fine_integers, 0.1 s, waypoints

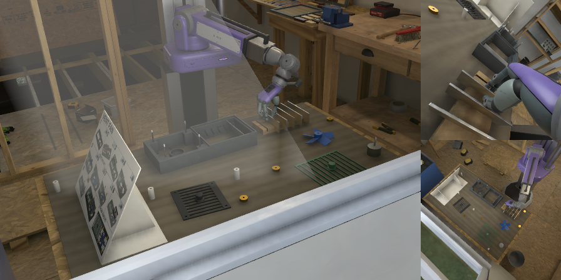R 548 177 58, 0 0 -100, 18 -98 1, 14, tips 15 33 122, 24 62 123, 6 62 123, -9 31 78, -18 32 70. Base. Camera 2099 -446 870, -85 20 -48, 27 96 -7
54787,17718,5773,31231,2903,23,1445,1509,3284,12165,2376,6209,12278,633,6248,12287,-854,3145,7825,-1794,3204,7021,0,0,0

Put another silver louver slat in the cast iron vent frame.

54829,17713,5874,31308,2913,-72,1472,1519,3269,12169,2403,6217,12293,723,6164,12209,-835,3064,7784,-1765,3234,7101,-13,12,-3
